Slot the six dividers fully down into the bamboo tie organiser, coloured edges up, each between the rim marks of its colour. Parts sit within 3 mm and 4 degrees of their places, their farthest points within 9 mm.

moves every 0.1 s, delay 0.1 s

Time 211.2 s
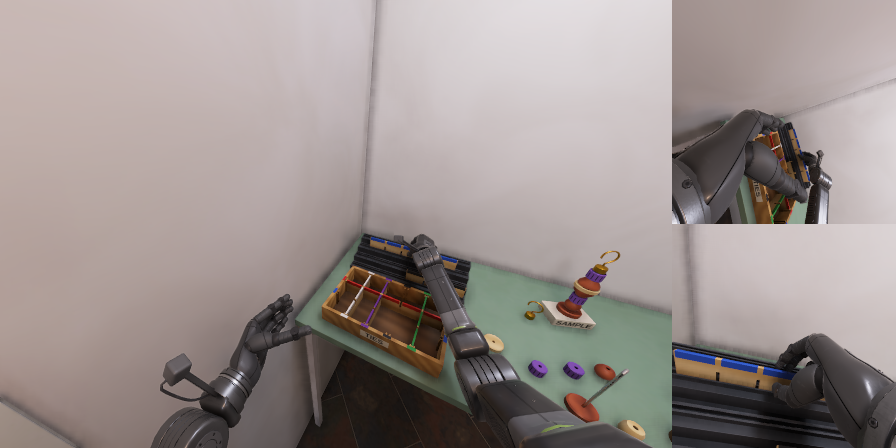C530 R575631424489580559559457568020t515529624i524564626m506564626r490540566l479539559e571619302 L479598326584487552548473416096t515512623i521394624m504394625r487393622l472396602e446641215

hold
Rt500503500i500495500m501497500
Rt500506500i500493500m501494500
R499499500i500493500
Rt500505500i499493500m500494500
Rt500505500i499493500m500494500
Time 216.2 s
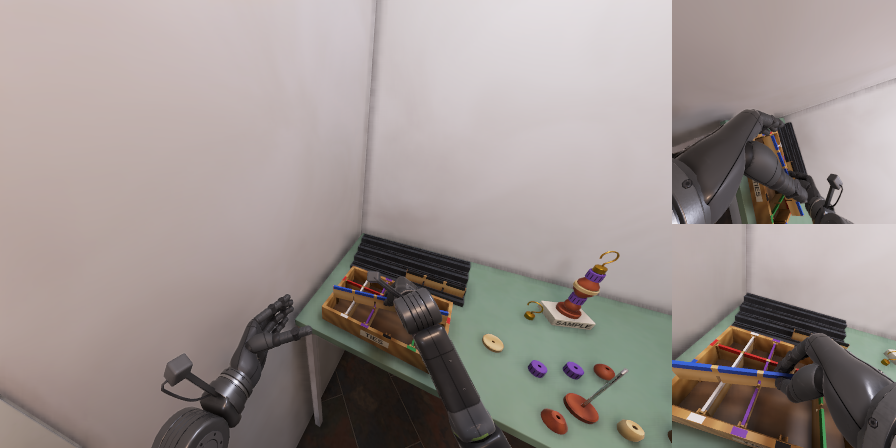C530 R538630363473590536557485581000t514538624i523551625m509554625r490543556l479538553e568637269 L479598327584487552548473416096t515512623i521394624m504394625r487393622l472396602e446641215

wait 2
R499499501499504501500
R499499501498508502500
R498499501497510503500
R498500501496510503500
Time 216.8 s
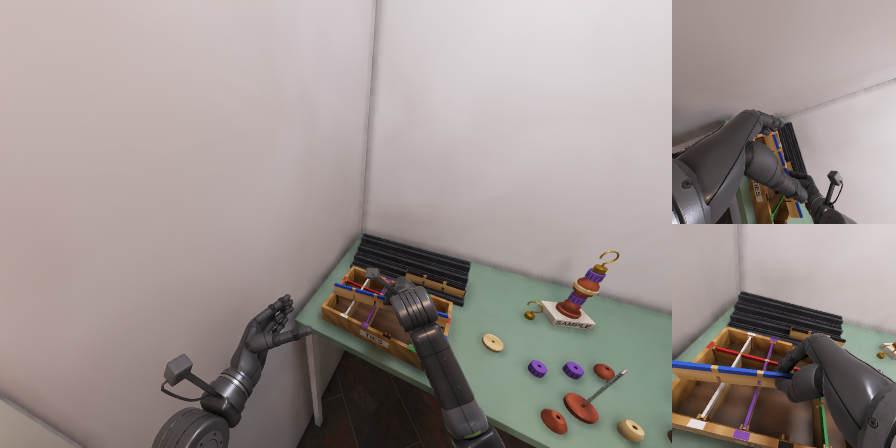C530 R538630363474590536563488577000t514538624i523551625m509554625r490543556l479538553e565637270 L479598327584487552548474416096t515512623i521394624m504394625r487393622l472396602e446641215

R498499501496509502500
R498499501497507501500
R499499501499504501500
hold
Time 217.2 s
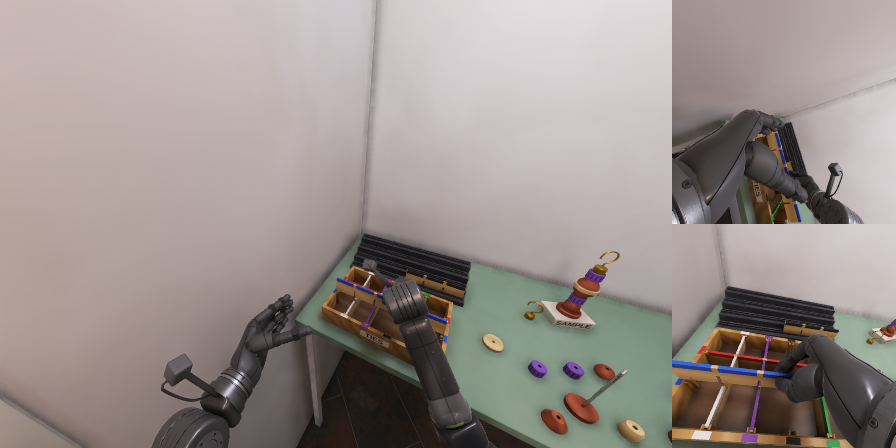C530 R538630364475590535572493569000t514538624i523551625m509554625r490543556l479538553e560637274 L479598327584487552548473416096t515512623i521394624m504394625r487393622l472396602e446641215

hold
hold
hold
R499502500
R499505500500501499500
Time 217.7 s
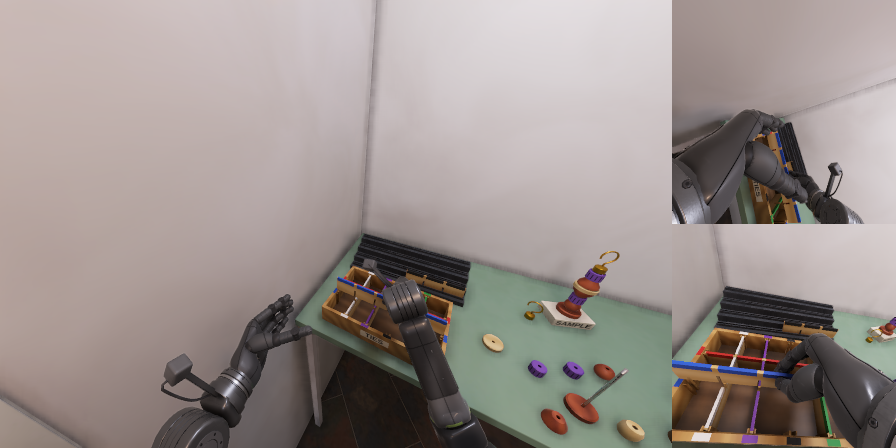C530 R538630364475590535572493569000t514538624i523551625m509554625r490543556l479538553e559637274 L479598327584487552548473416096t515512623i521394624m504394625r487393622l472396602e446641215

R500508499
R500509499
R500510500e508501496
R499510500e511499498
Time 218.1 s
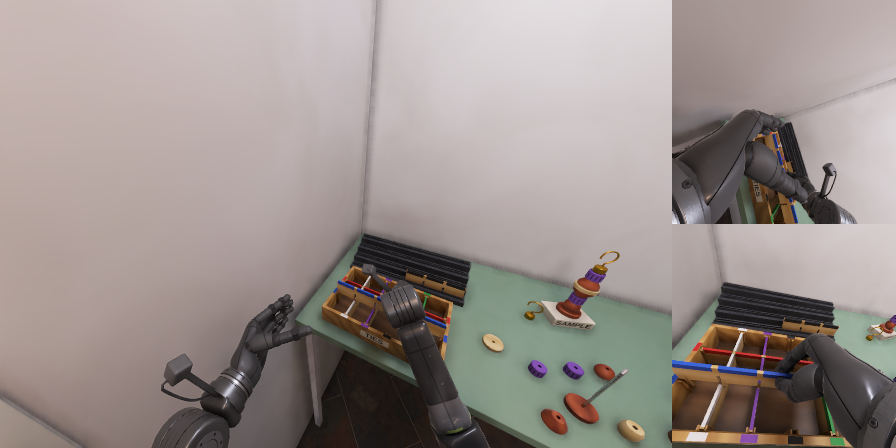C530 R538633364476590535573493568000t514538624i523551625m509554625r490543556l479538553e559638272 L479598327584487552548473416096t515512623i521394624m504394625r487393622l472396602e446641215

R499507500e508499498
R499504500
hold
hold
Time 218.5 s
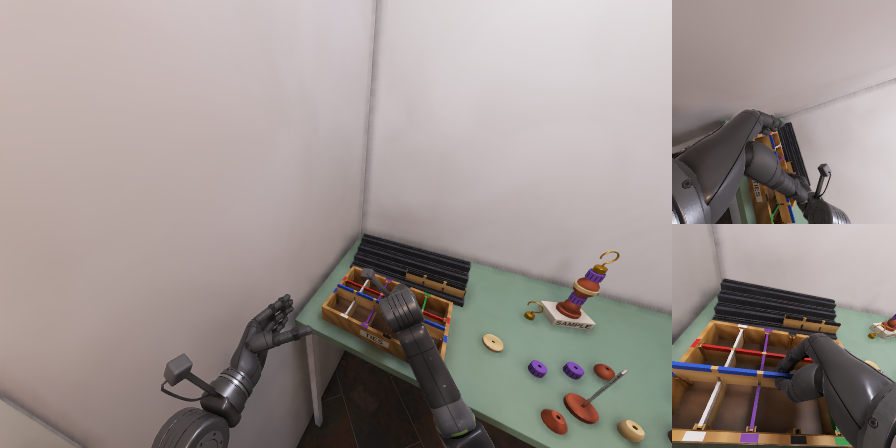C530 R538636364476590535573493568000t514538624i523551625m509554625r490543556l479538553e562638271 L479598327584487552548474416096t515512623i521394624m504394625r487393622l472396602e446641215

hold
R499499501
R497499501
R496499501
R497500501
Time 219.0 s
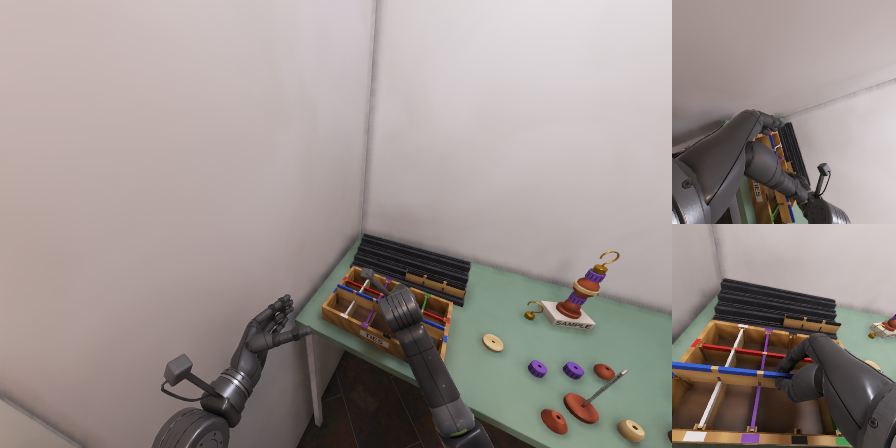C530 R538636364476591535573493568000t513539624i523550625m509554625r490543556l479538553e562638271 L479598327584487552548474416096t515512623i521394624m504394625r487393622l472396602e446641215

R498501501
R498502501
R498503501
R498505501
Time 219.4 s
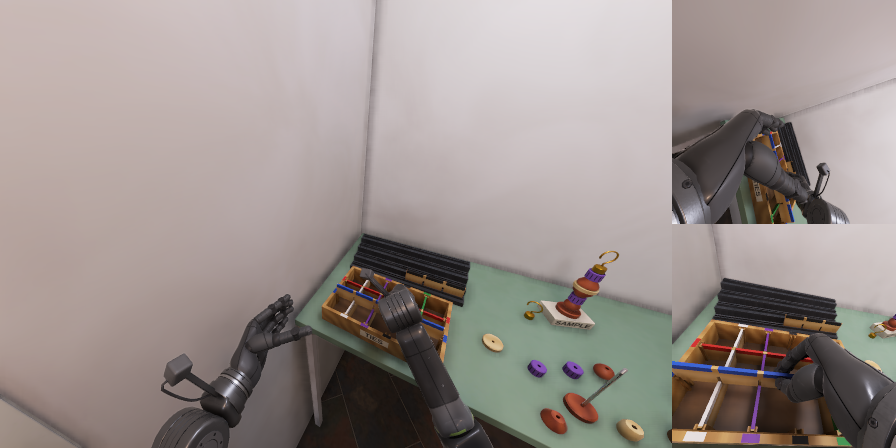C530 R538637364476590535573493568000t513539624i523550625m509554625r490543556l479538553e562638271 L479598327584487552548474416096t515512623i521394624m504394625r487393622l472396602e446641215

R498506500
R498506500
R499506500
R499506500
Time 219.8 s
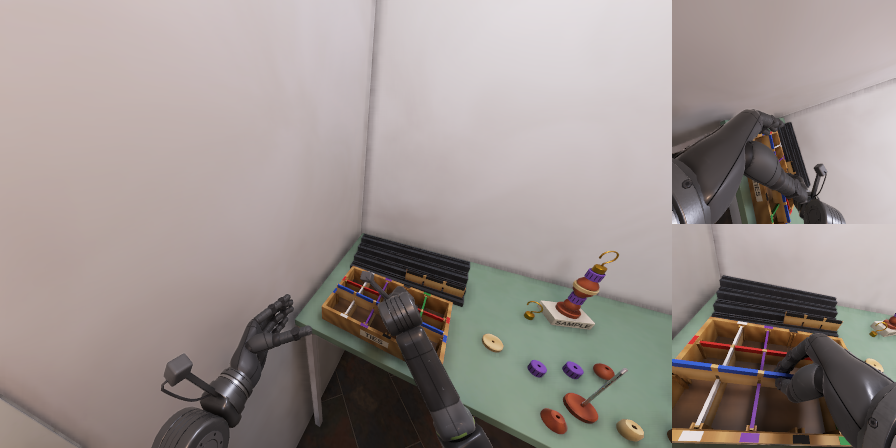C530 R538639364476590535573493568000t513539624i523550625m509554625r490543556l479538553e562638270 L479598327584487552548474416096t515512623i521394624m504394625r487393622l472396602e446641215

R498506500
R498507500
R499507501
R499507500
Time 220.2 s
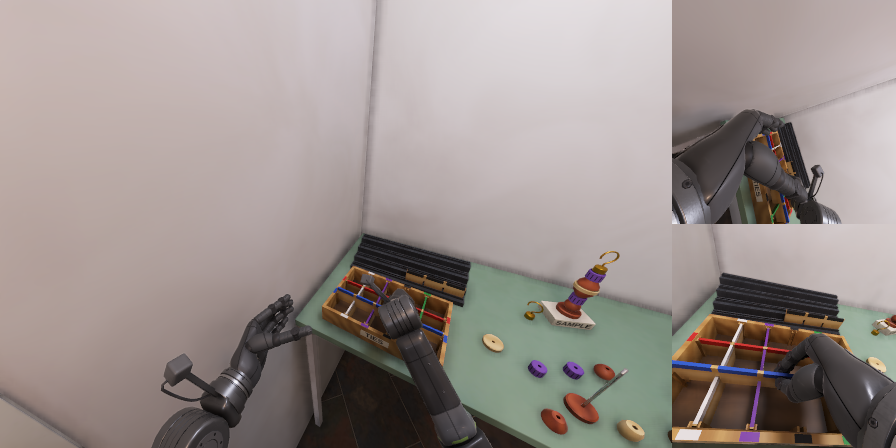C530 R538642364476590535573493568000t513539624i523550625m509554625r490543556l479538553e563638268 L479598327584487552548474416096t515512623i521394624m504394625r487393622l472396602e446641215

R498507500
R498506500
R499506500
R499506500
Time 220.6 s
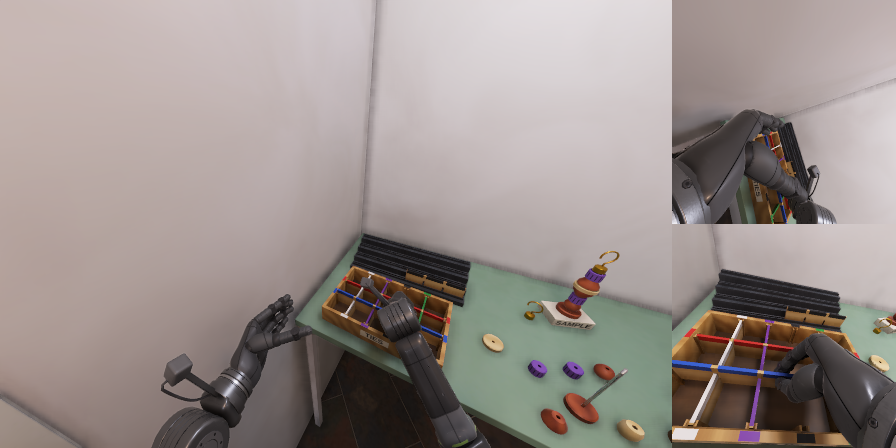C530 R538644364476590535573493568000t514539624i523551625m509554625r490543556l479538553e563639267 L479598327584487552548474416096t515512623i521394624m504394625r487393622l472396602e446641215

R499506500
R499505500
R499505500
R499505500
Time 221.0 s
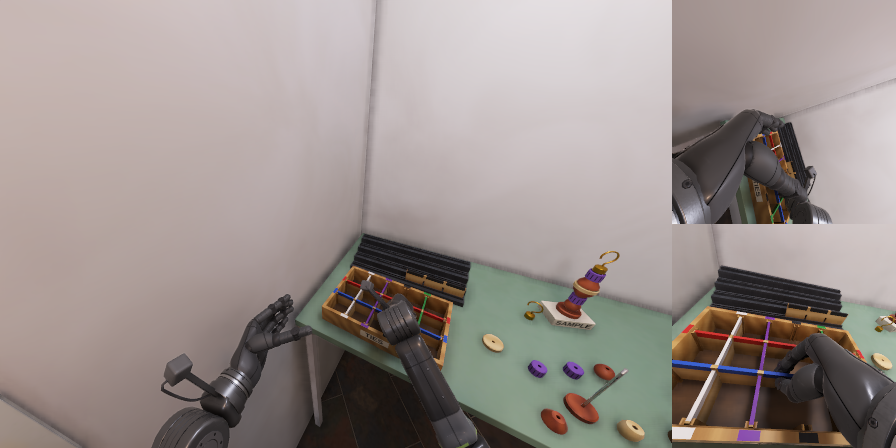C530 R538646364476590535573493568000t514539624i523551625m509554625r490543556l479538553e563639265 L479598327584487552548473416096t515512623i521394624m504394625r487393622l472396602e446641215

R499505500
hold
R499503500499500500500
hold
hold
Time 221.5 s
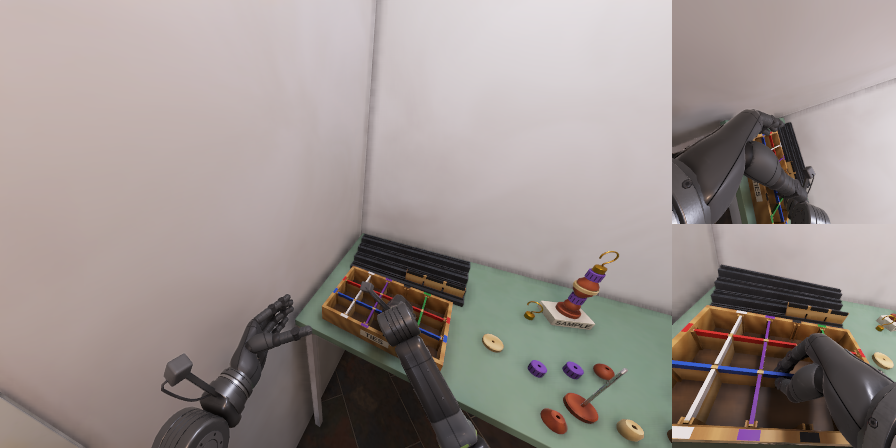C530 R538647364476590535573493568000t514539624i523551625m509554625r490543556l479538553e563639265 L479598327584487552548474416096t515512623i521394624m504394625r487393622l472396602e446641215

R499501500t502516494i498493497m498493496l500500501
R499500500t500502500i500499500m500499500l500500501
R499499501t500499500i500501500m500501500l501500500
R499497501t500499500i500501500m500501500l501500500
R499487500t500498500i500502500m500502500e502498507
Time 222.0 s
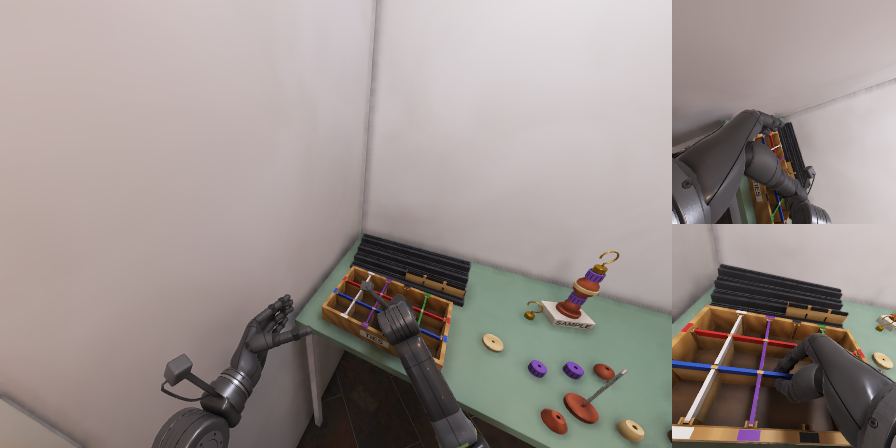C530 R538647364476591535573493568003t513537624i523552626m510556625r490543556l479538554e563639265 L479598327584487552548473416096t515512623i521394624m504394625r487393622l472396602e446641215

R501474501i500503500m500502500
R511465508504499498500t501493500i500511499m500508499r500499502l500500502
R523465515506498495500t501493500m499508500r500498506
R537475523508497494500t501495500m498506500r500500505l500501504
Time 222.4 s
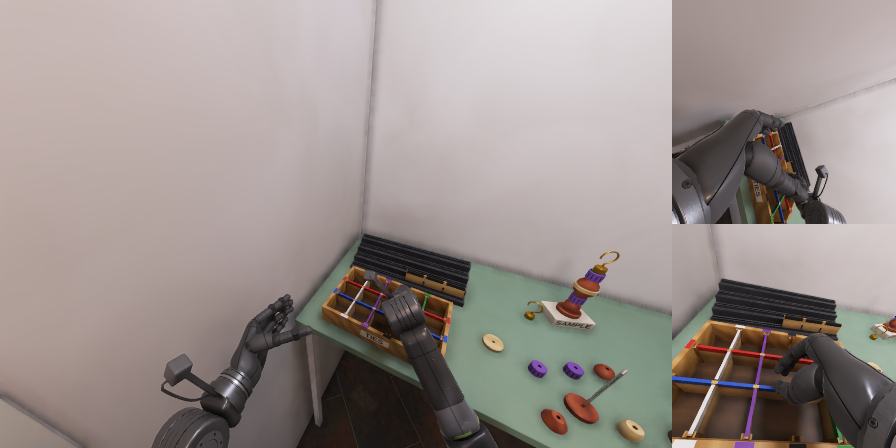C530 R542636366477590538572489569013t514532624i523559625m510561625r490542557l479538555e564638269 L479598327584487552548473416096t515512623i521394624m504394625r487393622l472396602e446641215

R547488529509497494500r500499503e535490505
R552495532509497494500i501501500m498500500r500500502l500501503
R553496532509497494500r500500502
R551498531509497494500r500500502
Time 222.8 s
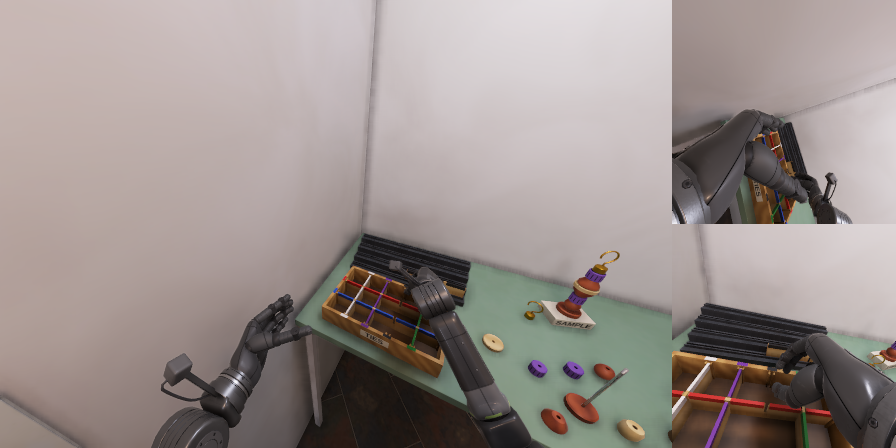C530 R562631378483587547567475570021t515529624i524564625m507565625r490541562l478539558e577633273 L479598327584487552548473416096t515512623i521394624m504394625r487393622l472396602e446641215

R549499530509497494500r500500502l501500501e528486501
R543503526508497494500r500500502e524488501
R537506522507498495500r500500502e517490501
R526509516505499497500
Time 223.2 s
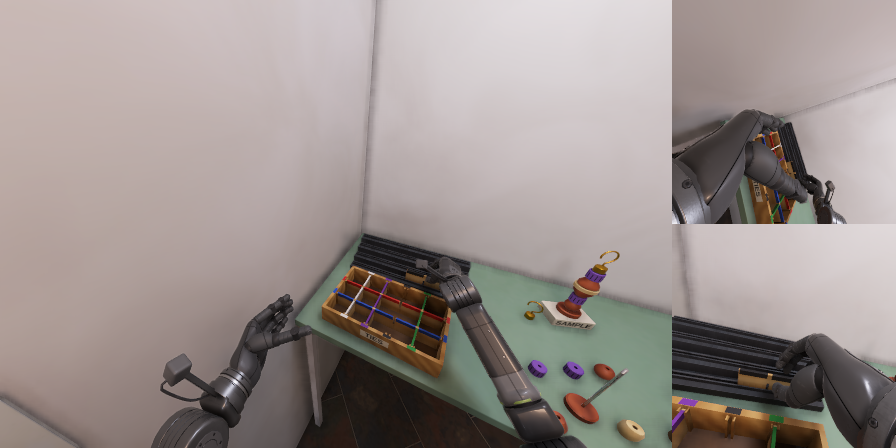C530 R582631390488582556561462569021t515529624i524564625m507564625r490541565l479539560e588628273 L479598326584487552548473416096t515512623i521394624m504394625r487393622l472396602e446641215

R517508511503499498500r500499501
R508505506
R502501502
hold
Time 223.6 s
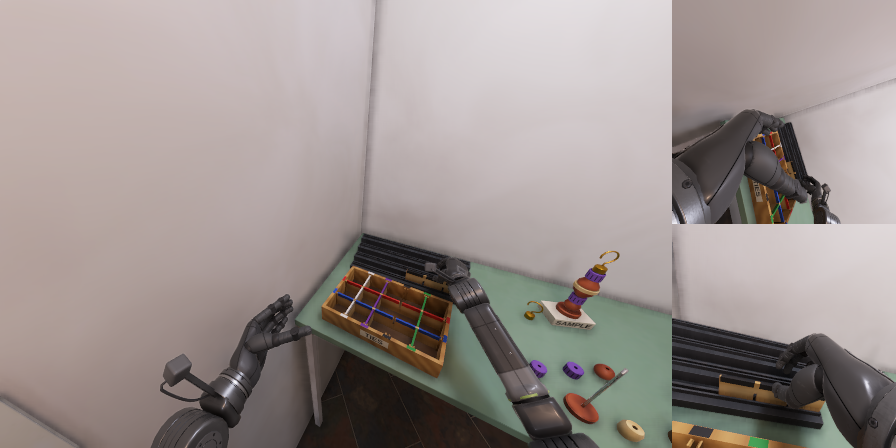C530 R589634394489580559559458568021t515529624i524564625m507564625r490540566l479539560e591626273 L479598326584487552548473416096t515512623i521394624m504394625r487393622l472396602e445641215

hold
hold
R500506502
R500513503
R500517503
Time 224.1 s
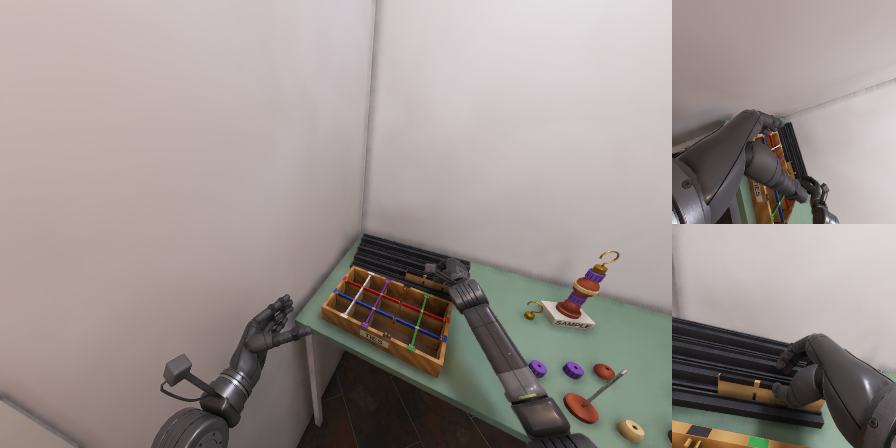C530 R589636395489580559560458568021t515529624i524564625m507564625r490540566l479539560e591626273 L479598326584487552548474416096t515512623i521394624m504394625r487393622l472396602e446641215

R500517501
R499514500
R498509500
R499504500
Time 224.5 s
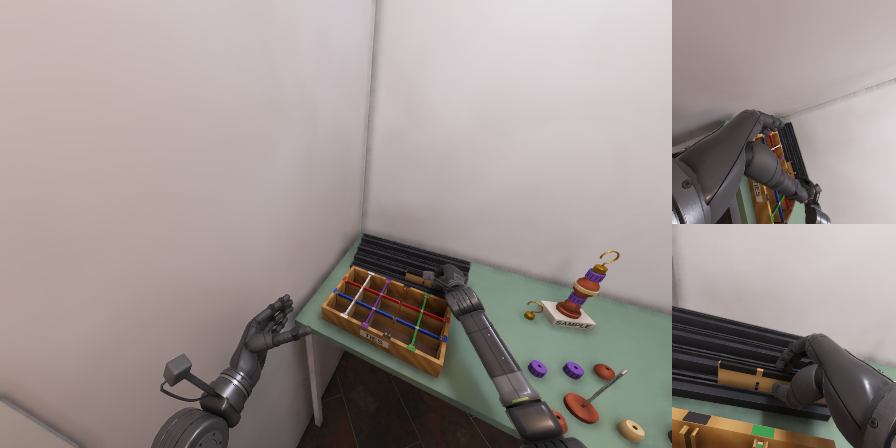C530 R589643395489580559559458568021t515529624i524564625m507564625r490540566l479539560e588628273 L479598326584487552548473416096t515512623i521394624m504394625r487393622l472396602e446641215

hold
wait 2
Rt500505500i500496500m500496500
R499499500
Ri500496500m500495500
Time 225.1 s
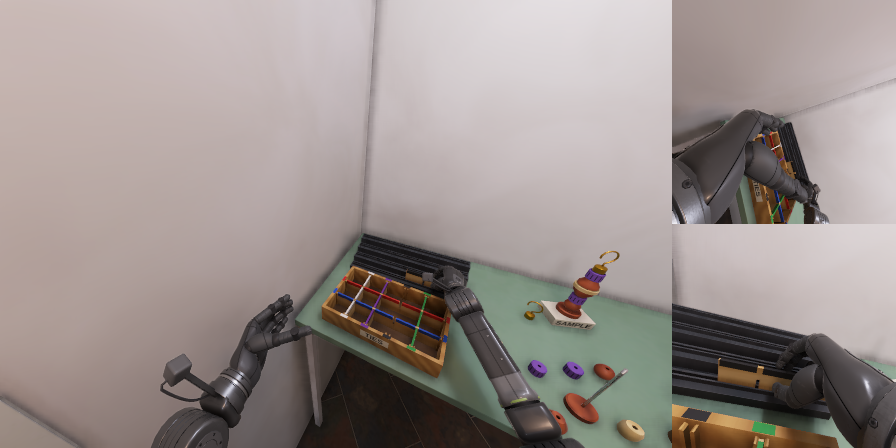C530 R589644395489580559560458568019t515530624i524563625m507564625r490540566l479539560e588628272 L479598326584487552548473416096t515512623i521394624m504394625r487393622l472396602e446641215

Rt500504500i500496500m500495500
Rt500504500i500496500m500495500
Rt500504500i500496500m500495500
Rt500504500i500496500m500495500
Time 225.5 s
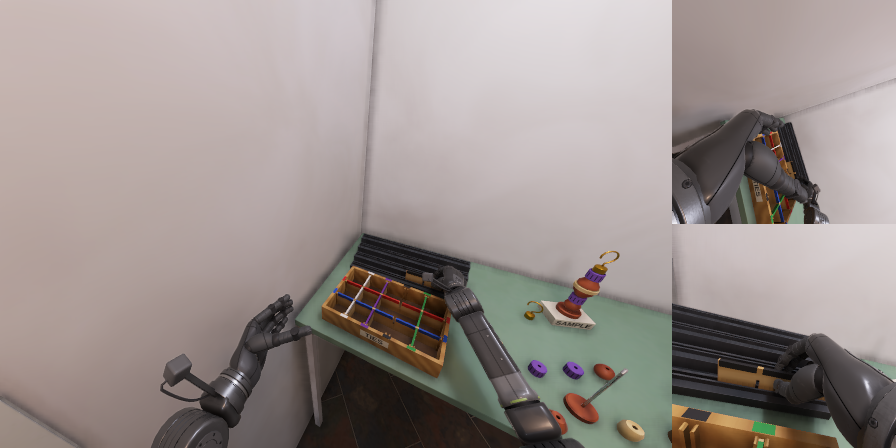C530 R589644395489580559560458568007t515536624i524558625m507557625r490540566l479539560e588628272 L479598326584487552548473416096t515512623i521394624m504394625r487393622l472396602e446641215

Rt500499500i500496500m499500500
Rt500499500i500495500
Rt501507498i499498499m499496498
Rt502519493i498494497m500490496r500500498l500500498
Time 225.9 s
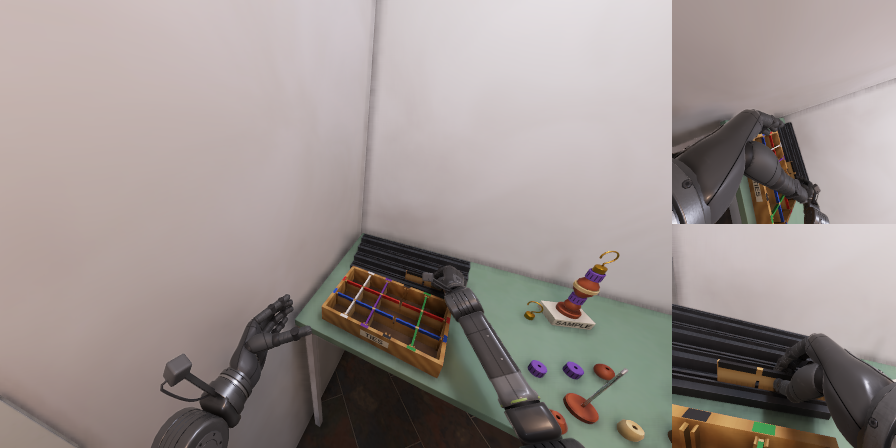C530 R589643395489580559560458568005t515535625i524554626m506556625r490540566l479539560e588628273 L479598326584487552548474416096t515512623i521394624m504394625r487393622l472396602e446641215

Rt503529488i497490495m499486494r500500497
Rt504530486i497487494m499486492l501500497
R499499500m499486492r500500497
Rt504528487r500500497l501501497
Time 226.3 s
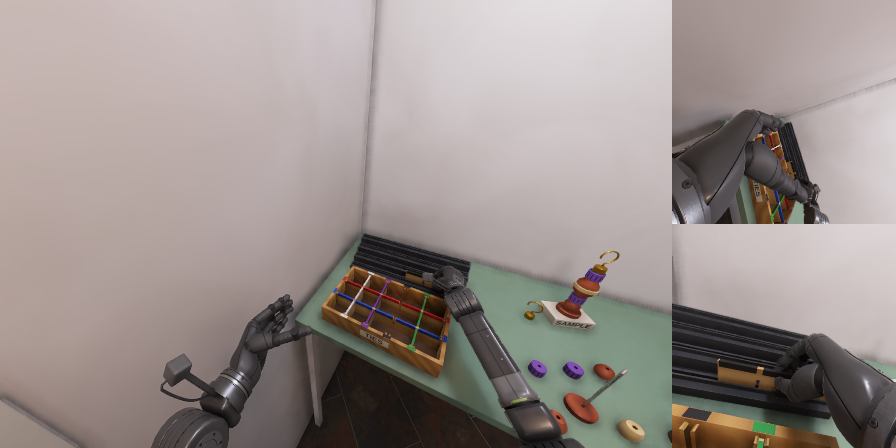C530 R589644395489580559559458568000t515539624i524554625m506554625r490540563l479539557e588628272 L479598326584487552548473416096t515512623i521394624m504394625r487393622l472396602e446641215

R499500501
Rm496486492r500500497l500500498
R499500500l500500498
R499495500r500501497l500500498
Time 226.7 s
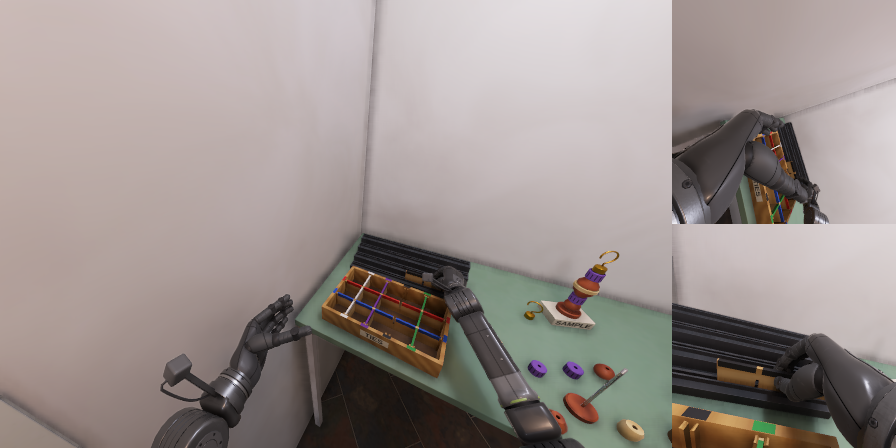C530 R589644395489580559559458568000t516539624i525553625m509554625r490540560l479540554e588628273 L479598327584487552548474416096t515512623i521394624m504394625r487393622l472396602e446641215

R499486501
R499472501i496488495r500501498l500501498
R498458499e513490508
R494459495498494500500e525482506
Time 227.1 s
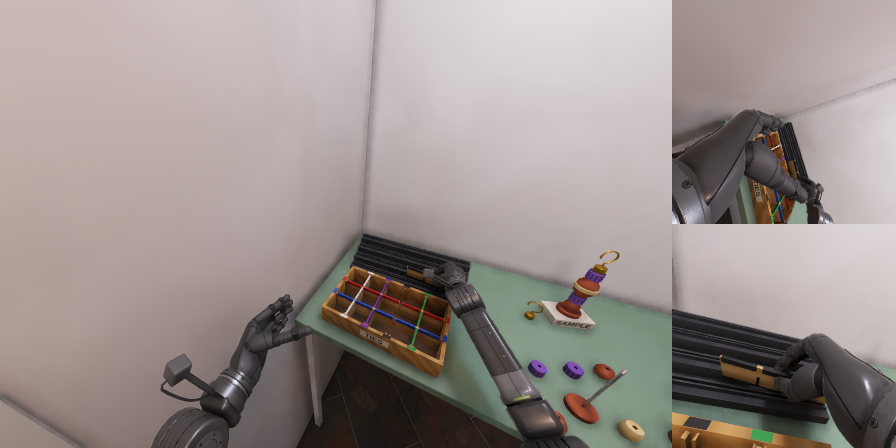C530 R589638395489580559559458568000t516539624i524553625m508553625r490541557l479540552e589627273 L479598326584487552548473416096t515512623i521394624m504394625r487393622l472396602e446641215

R487474491493483501500r500501499l500501499
R483489488490475501500
R481494487490472500500
R480497487490472500500
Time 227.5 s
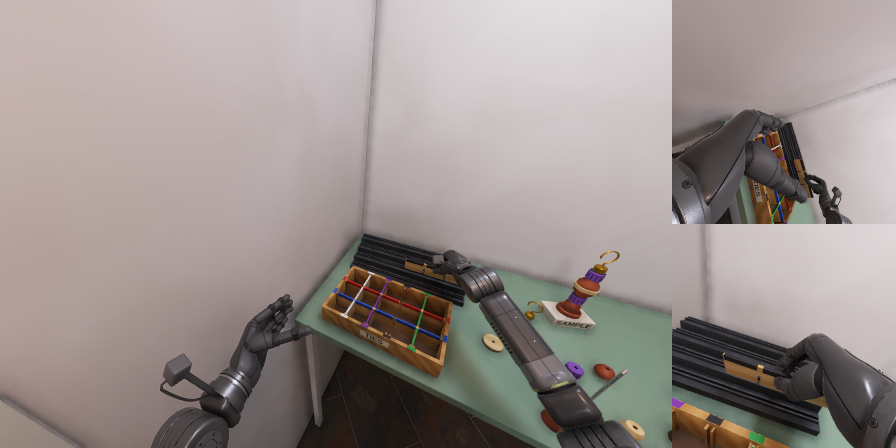C530 R585627392478584549544464582000t516539624i523553625m508553624r490542556l478541551e603616274 L479598326584487552548474416096t515512623i521394624m504394625r487393622l472396602e446641215

R479498487490472500500
R478498486491471499500
R478498486492471499500
R478498486493472499500
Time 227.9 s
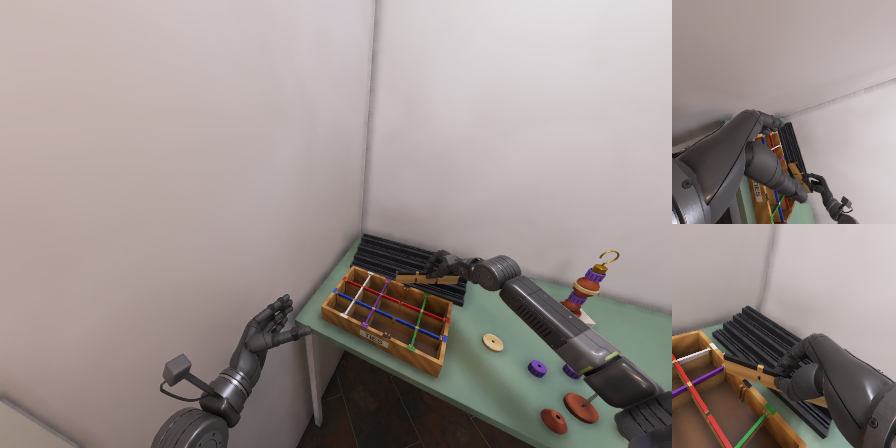C530 R575626385464590524506477597000t516539624i523553625m508553624r490542556l478542551e616599276 L479598326584487552548474416096t515512623i521394624m504394625r487393622l472396602e445641215

R477498486495472499500
R475499485496471499500
R474500485496471500500
R474501484497471500500
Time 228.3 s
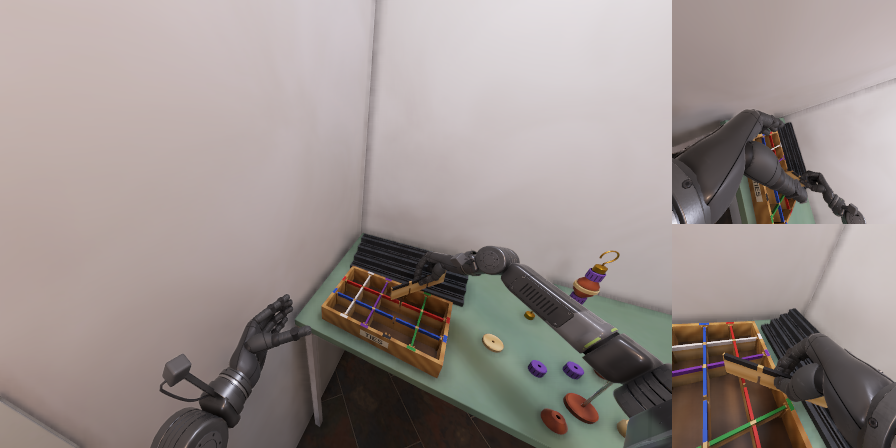C530 R566626378460592500466485593000t516539624i523553625m508553624r490542556l478542551e616594282 L479598326584487552548474416096t515512623i521394624m504394625r487393622l472396602e445641215

R473503484498471501500
R475504484498473502500
R479504486499477503500
R483504489499482503500
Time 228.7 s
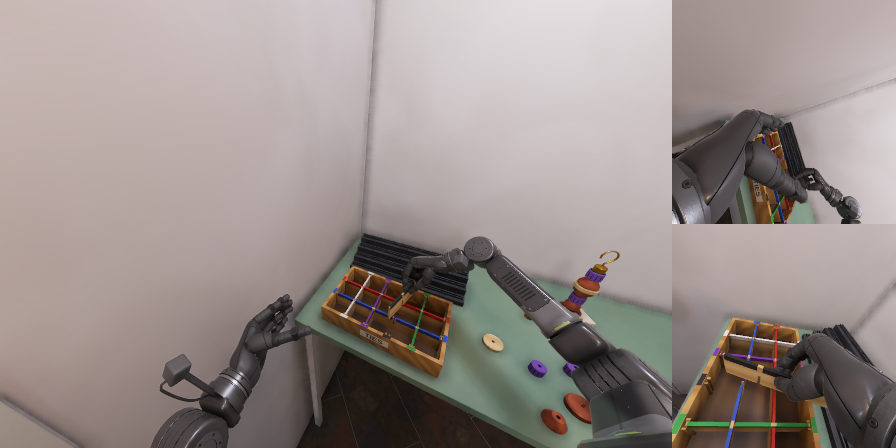C530 R555628371463591481431487572000t516539624i523553625m508552624r490542556l478542551e609598290 L479598326584487552548473416096t515512623i521394624m504394625r487393622l472396602e445641215

R487504492499488502500i498489495r499501500
R491502494500493502500
R496500497500497501500
hold
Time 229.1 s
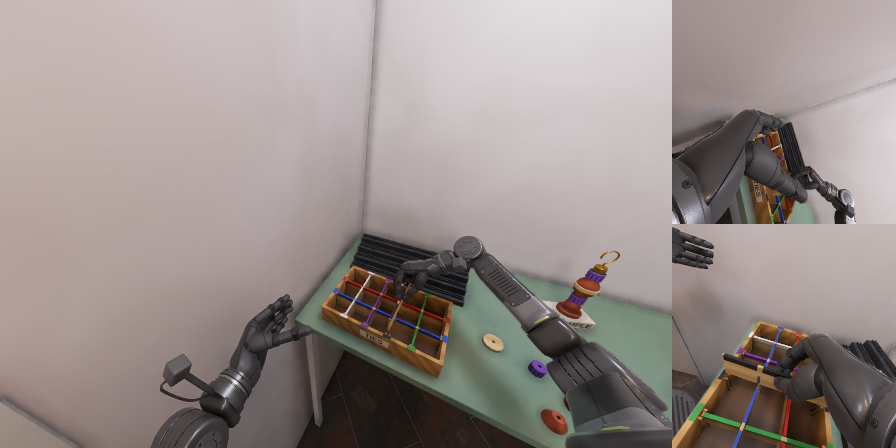C530 R550629367464589473419485557000t516539624i524553625m508553624r490543556l478542551e605601294 L479598326584487552548473416096t515512623i521394624m504394625r487393622l472396602e446641215

R499499500i497491496m497486493
hold
Ri497490496l501498502
Rm500488493
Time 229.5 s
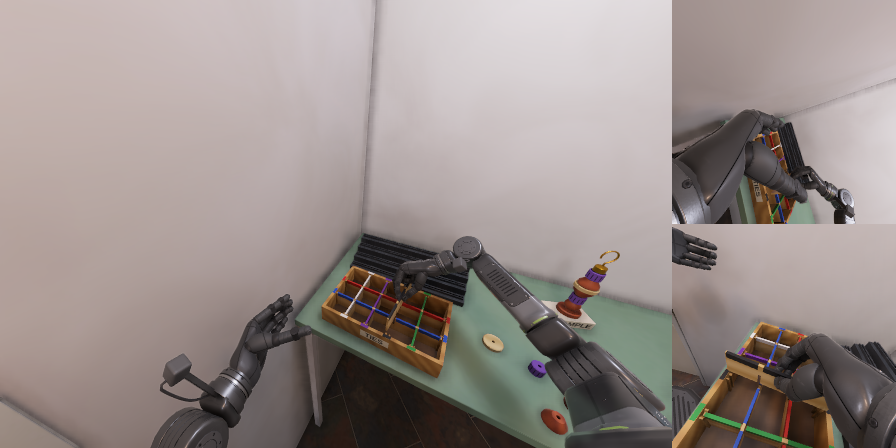C530 R549629367464589473419485556000t516539624i523554625m505552624r489543556l478542551e604601294 L479598326584487552548473416096t515512623i521394624m504394625r487393622l472396602e446641215

Rl502498502
Rt502528487i498489495l502498502
hold
Rl501499502
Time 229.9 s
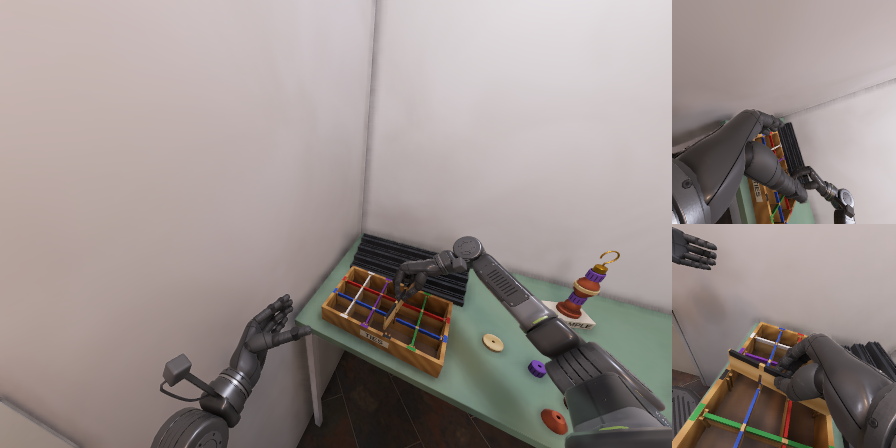C530 R549630367464589473419485556000t515539624i523554625m504551624r489543557l479539553e604601294 L479598326584487552548473416096t515512623i521394624m504394625r487393622l472396602e446641215

hold
hold
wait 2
R498499501500496500500
R498500502500491501500
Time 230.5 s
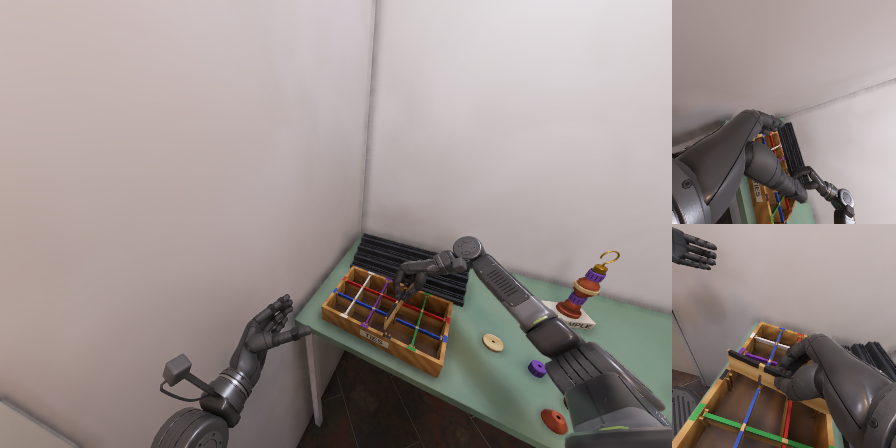C530 R549630367464589473419485556000t515539624i524554625m504551624r489543557l479538554e604601294 L479598326584487552548473416096t515512623i521394624m504394625r487393622l472396602e446641215

R498500502501490502500
R498499502501491502500
hold
R499499499500498500500
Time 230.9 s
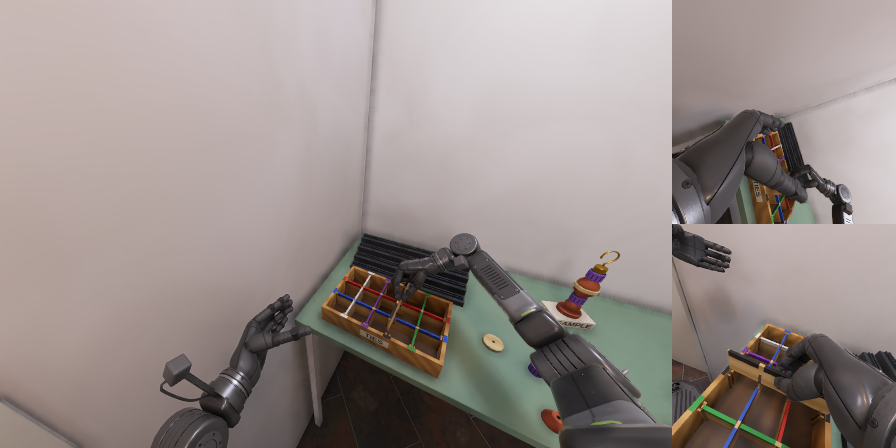C530 R549630367466589469413482546000t515539624i524554625m504551624r489543557l479538554e600601299 L479598326584487552548473416096t515512623i521394624m504394625r487393622l472396602e446641215

hold
R499499499
hold
hold
R499501500
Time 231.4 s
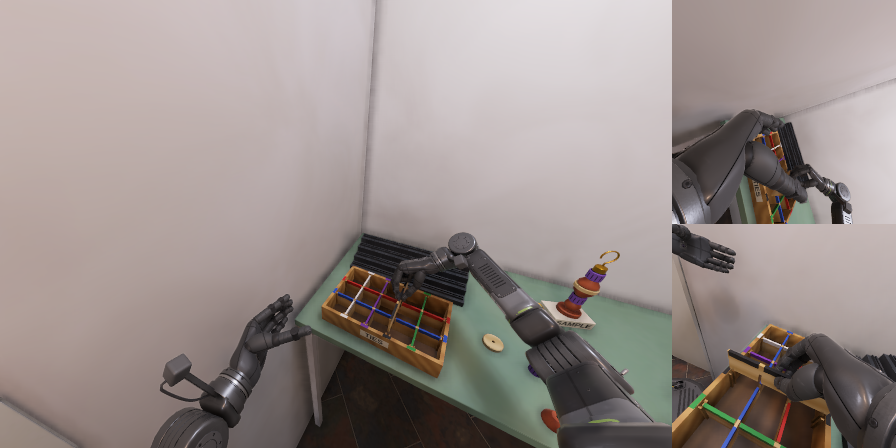C530 R549630367466589468412482544000t515539624i524554625m504551624r489543557l479538554e599601300 L479598326584487552548473416096t515512623i521394624m504394625r487393622l472396602e446641215

R499503500499500500500
R499506500
R499508500
R499509499
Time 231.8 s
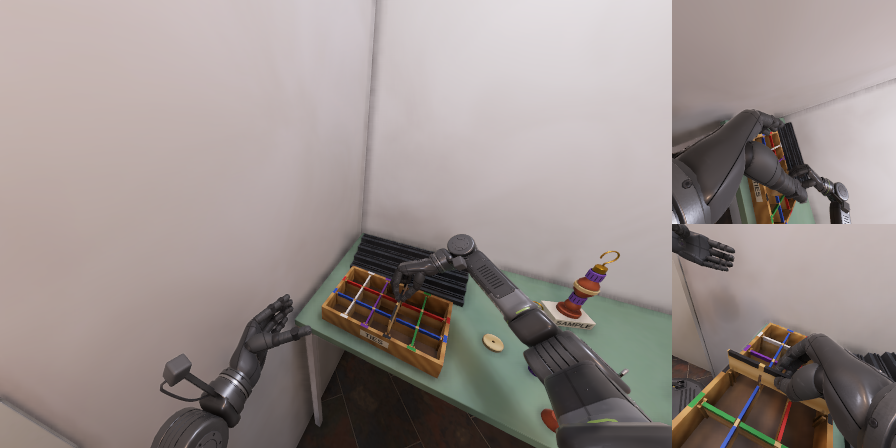C530 R549632367466588467412483544000t515539624i524554625m504551624r489543557l479538554e599601300 L479598326584487552548473416096t515512623i521394624m504394625r487393622l472396602e446641215

R499509499
R499506500
R499504500
hold
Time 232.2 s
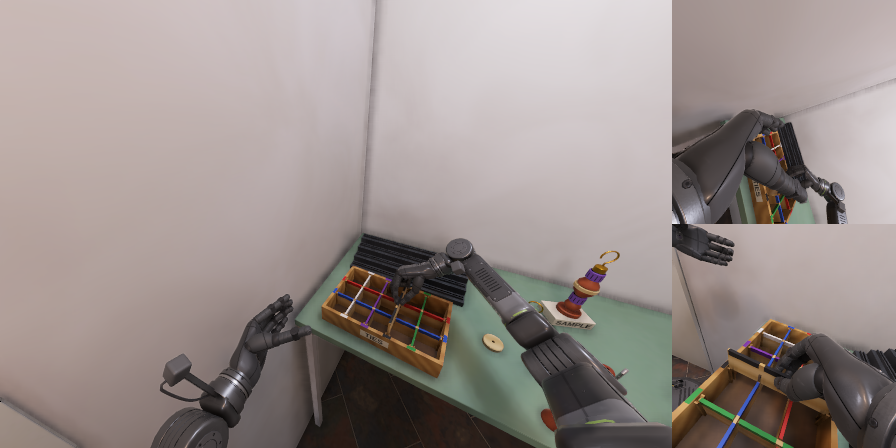C530 R549635368466588467412483544000t515539624i524554625m504551624r489543557l479538554e598602300 L479598326584487552548473416096t515512623i521394624m504394625r487393622l472396602e446641215

hold
hold
hold
R500500501
R501500502
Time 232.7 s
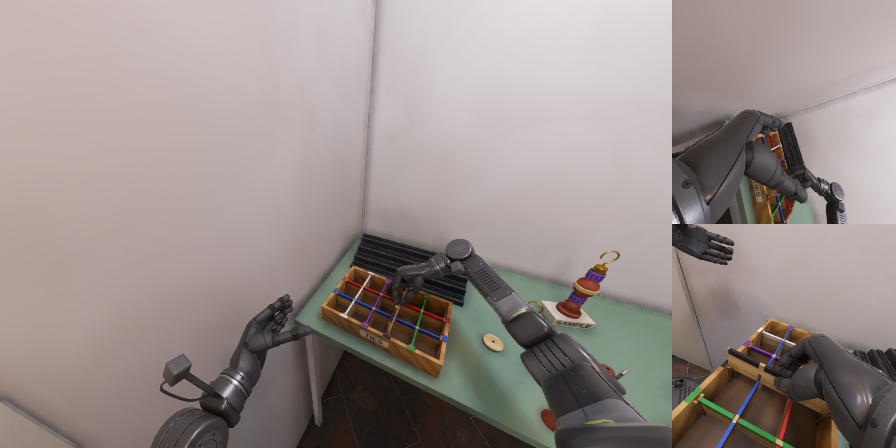C530 R549636368466588467412483544000t515539624i524554625m504551624r489543557l479538554e598602300 L479598326584487552548473416096t515512623i521394624m504394625r487393622l472396602e445641215

hold
R500500501
R500501501
R500502501
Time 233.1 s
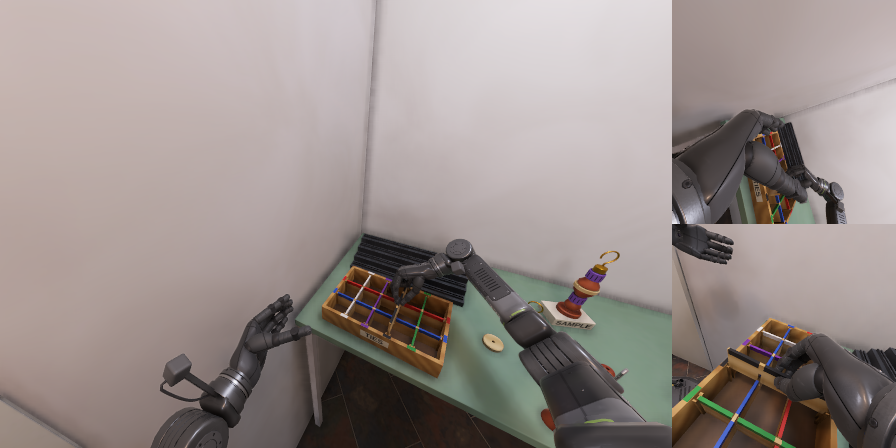C530 R550636368466588467412483544000t516539624i524554625m504551624r489543557l479538554e598602300 L479598326584487552548473416096t515512623i521394624m504394625r487393622l472396602e446641215

R500504501
R500505501
R500506501
R499507500
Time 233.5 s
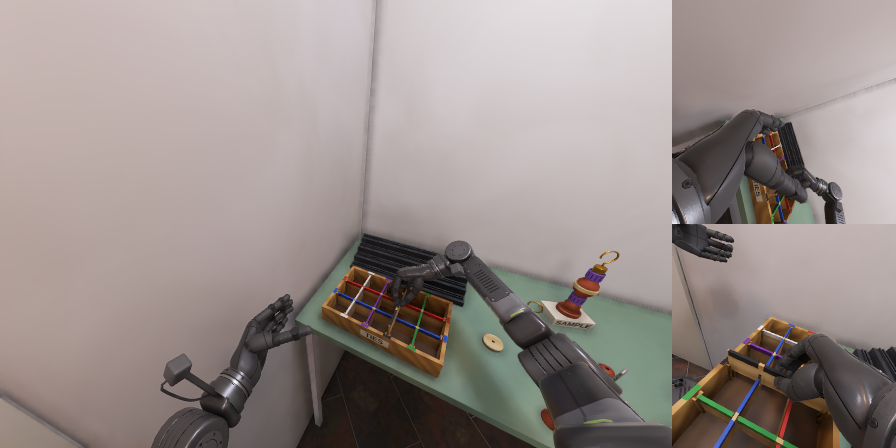C530 R550637368466588467412483544000t516539624i524554625m504551624r489543557l479538554e597603301 L479598327584487552548474416096t515512623i521394624m504394625r487393622l472396602e446641215

R499507500
R499507500
R499507501
R499507501
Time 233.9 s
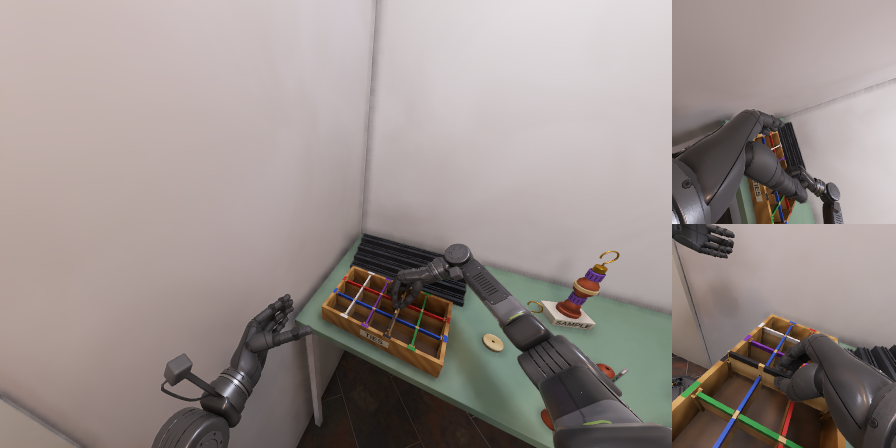C530 R549640368466588468412483544000t516539624i524554625m504551624r489543557l479538554e597604300 L479598327584487552548473416096t515512623i521394624m504394625r487393622l472396602e446641215

R499506500
R499506500
R499506500
R499506500
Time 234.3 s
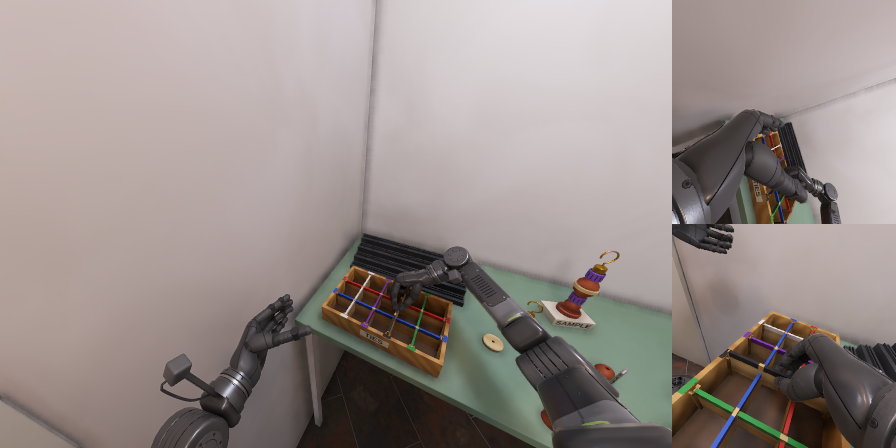C530 R549643368466588467412483544000t516539624i524554625m504551624r489543557l479538554e596605300 L479598326584487552548473416096t515512623i521394624m504394625r487393622l472396602e446641215

R499506500
R499506500
R499507500
R499507500
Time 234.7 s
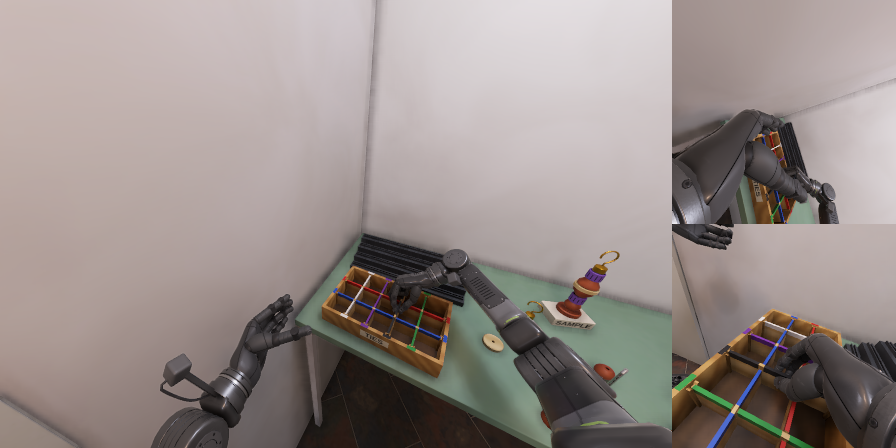C530 R549645368466588468412483544000t516539624i524554625m504551624r489543557l479538554e596605300 L479598326584487552548473416096t515512623i521394624m504394625r487393622l472396602e446641215

R499506500
R499506500
R499505500
hold
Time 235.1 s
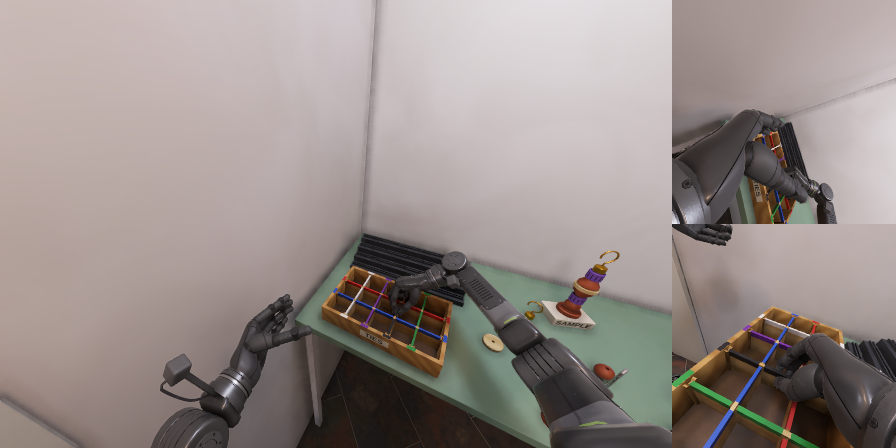C530 R549647368466588468412482544000t516539624i524554625m504551624r489543557l479538554e595606300 L479598326584487552548474416096t515512623i521394624m504394625r487393622l472396602e446641215

R499504500500500499500
hold
Rt501525489i498490496m501489494l500500501
R499502500t500512496i499496499m500495498l500500501
R499499499t500499500i500501500m499500500l501500500
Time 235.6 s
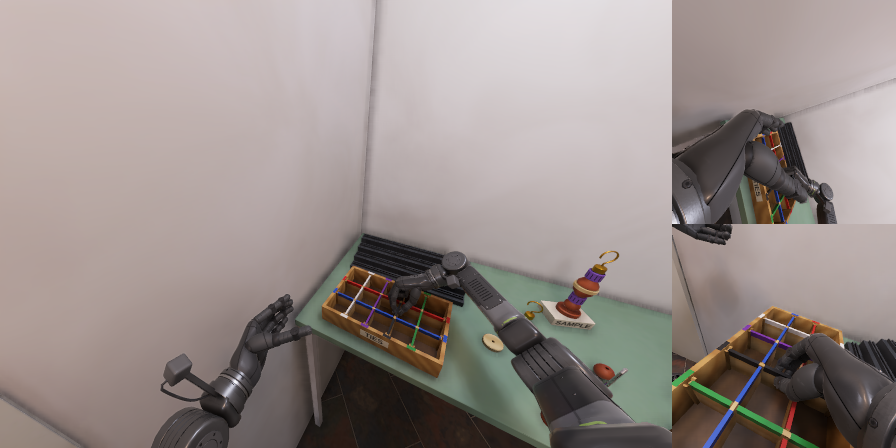C530 R549647368466589468412483544000t516539624i524554625m506551624r489543557l479538554e595606300 L479598327584487552548474416096t515512623i521394624m504394625r487393622l472396602e446641215

R499498499m498501500l501500500
R499498499t500499500i500502500m499501500
R499492499t500499500i500502500m500502500
R499483499t500497500i500504500m500504500
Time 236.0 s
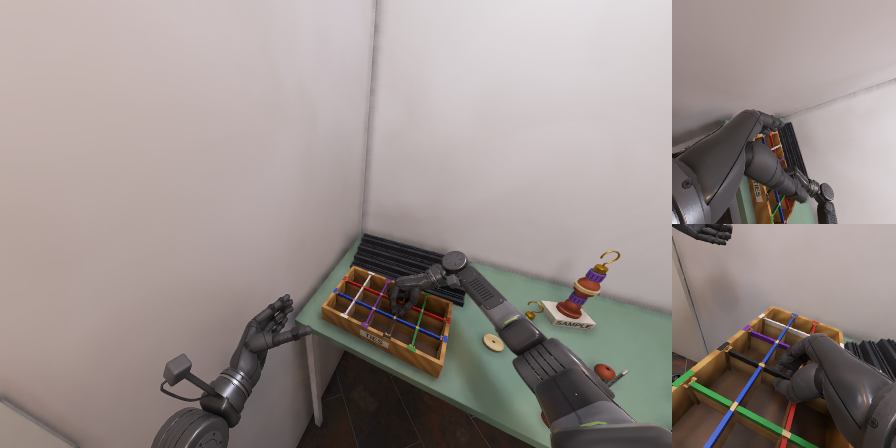C530 R549646367467589468412483544004t516536625i524556625m504553625r489543556l479538554e595606299 L479598326584487552548473416096t515512623i521394624m504394625r487393622l472396602e446641215

R501470501t499490499i500509500m501511500r500498503l500500502
R504460502t499486500i500514501m501516501r501497504
R512458505t499483500i500518500m501519501r500498506l500501504
R520463508t500484500i500517500m501518500
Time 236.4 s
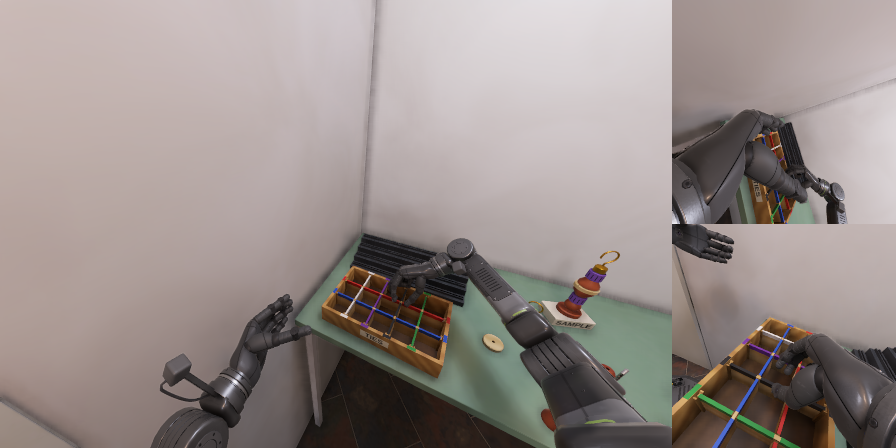C530 R551633368467589468412483544027t515525624i524568626m505567625r490540560l479538556e598603300 L479598326584487552548473416096t515512623i521394624m504394625r487393622l472396602e446641215

R524471510m501512500r500499503l500501503
R523478509i500505500r500500502
R519485508r500500502
R514489506r500500502
